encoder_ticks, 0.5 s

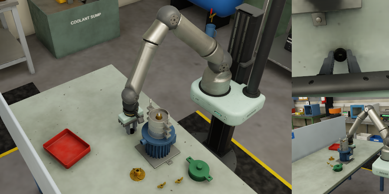R joints 29 41 22 110 -27 34 -76, 517 -97 13, 0 0 -100, 100 -6 0, 26. Torso joints 461. Base. Camera 1121 710 1117, -49 -57 -66, -76 65 1
2375,2514,2298,3299,1746,2436,1185,26,461,0,0,2048

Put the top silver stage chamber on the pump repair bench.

2383,2500,2307,3300,1754,2449,1178,44,461,0,0,2048
